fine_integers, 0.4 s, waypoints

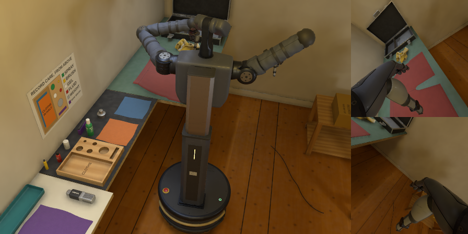R 440 -423 235, 0 0 -100, 100 0 0, 96, tips 15 -12 123, 21 106 124, 4 106 125, -13 107 122, -28 104 102. L 482 105 331, 0 0 -100, -100 0 0, 96, tips 15 12 123, 21 -106 124, 4 -106 125, -13 -107 122, -28 -104 102. Base. Camera -1443 -117 1343, 75 14 -65, 19 -98 1
44020,-42331,23473,22214,22214,0,9600,1493,-1203,12306,2112,10564,12424,394,10632,12533,-1255,10667,12163,-2816,10435,10223,48197,10453,33064,-22213,22203,0,9600,1508,1198,12309,2108,-10568,12423,399,-10622,12529,-1252,-10687,12155,-2814,-10439,10221,0,0,0

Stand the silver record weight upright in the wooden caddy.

44117,-42251,23509,22212,22212,-3,9600,1492,-1200,12307,2112,10562,12425,393,10631,12533,-1256,10666,12164,-2816,10434,10224,48242,10476,33027,-22217,22211,0,9600,1508,1198,12309,2108,-10568,12423,399,-10622,12529,-1252,-10688,12155,-2814,-10439,10221,-2,-1,1931
